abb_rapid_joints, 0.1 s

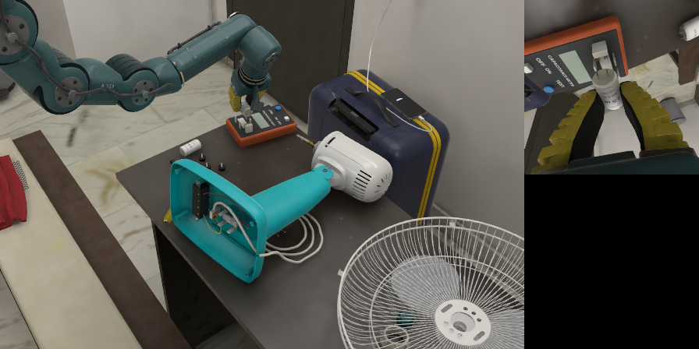R joints -9 27 23 46 24 -88 -70, 528 122 848, 7 43 -90, -98 18 1, 19. Torso joints 342. Base. Camera -161 -921 1764, 43 60 -68, 81 -58 0
MoveAbsJ [-8.8,27.0,23.1,46.0,24.3,-87.8,-70.2], vmax, fine, tool0;
g_MoveTo 19.4;
Set_torso [342.0];
Set_base [0.0,0.0,0.0];

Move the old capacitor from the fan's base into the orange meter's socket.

MoveAbsJ [-9.5,30.4,20.0,42.3,24.5,-85.3,-70.4], vmax, fine, tool0;
g_MoveTo 8.3;
Set_base [0.0,-0.2,0.0];
